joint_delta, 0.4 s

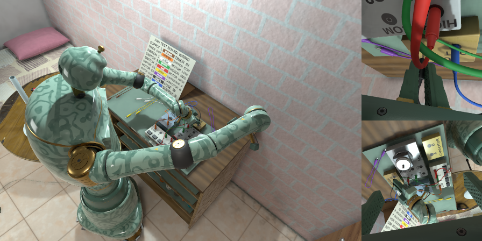R joints 113 17 -108 35 -90 124 39, 594 -182 1178, -18 34 -92, -89 -46 0, 110. L joints 59 25 -74 85 45 -82 92, 611 137 888, 64 5 -77, -7 100 1, 10. Torso joints 369. Base. Camera 207 -653 1948, 22 60 -77, 96 -26 7

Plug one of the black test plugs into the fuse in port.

R500500500501500500501500 L492496496487485517497491 B500500500
